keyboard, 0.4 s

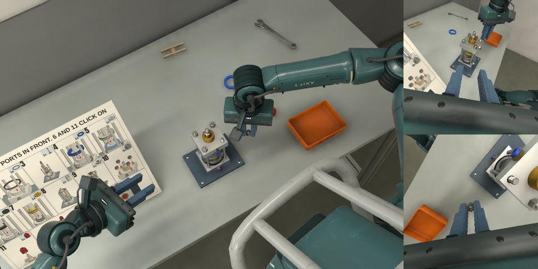R 19 897 487, -1 100 0, -99 -1 14, 12. L -216 795 314, 59 47 66, 74 0 -67, 28. Base. Camera 1019, -10 88 47, 99 11 0

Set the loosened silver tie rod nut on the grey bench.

R> d37 f48 w19 e42 x12
